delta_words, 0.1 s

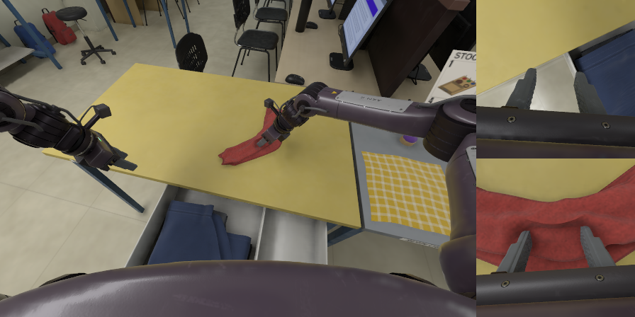R 111 575 494, -31 91 29, 67 -1 74, 60. L -323 450 303, 23 94 25, 72 1 -69, 47. Base. Head 0 55. Camera 739, 0 82 57, 100 0 0

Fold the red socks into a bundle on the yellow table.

R down 3 tipaway 0 close 6 L right 0 B500500500
